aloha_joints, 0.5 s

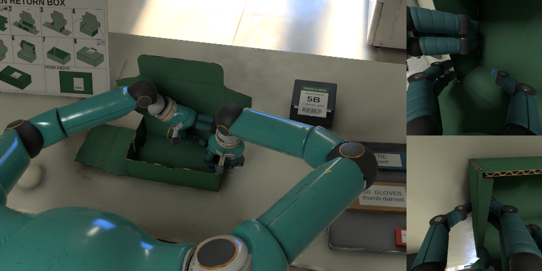R joints 100 61 -80 106 77 -65 -22, 536 -117 28, 19 16 -97, -6 99 15, 3, tips 0 -10 145, 12 10 147, -12 10 145. L joints 86 36 -52 85 77 -57 -35, 587 -74 65, 18 -65 -74, 10 76 -64, 64, tips 0 39 145, 12 -45 147, -12 -40 147. Torso joints 380. Base. Camera -245 -333 1061, 63 21 -75, 25 -97 -6
[1.493, 0.635, -0.907, 1.488, 1.345, -1.002, -0.606, 0.51, 0.000, 0.039, 0.145, 0.012, -0.045, 0.147, -0.012, -0.040, 0.147, 1.747, 1.061, -1.398, 1.848, 1.347, -1.137, -0.382, 0.02, 0.000, -0.010, 0.145, 0.012, 0.010, 0.147, -0.012, 0.010, 0.145, 0.380, 0.000, 0.000, 0.000]

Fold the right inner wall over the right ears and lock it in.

[1.494, 0.631, -0.925, 1.480, 1.327, -1.014, -0.600, 0.37, 0.000, 0.039, 0.145, 0.012, -0.020, 0.145, -0.012, -0.032, 0.146, 1.749, 1.064, -1.396, 1.851, 1.349, -1.137, -0.381, 0.00, 0.000, 0.012, 0.134, 0.012, -0.006, 0.140, -0.012, -0.016, 0.128, 0.380, 0.000, 0.000, 0.000]
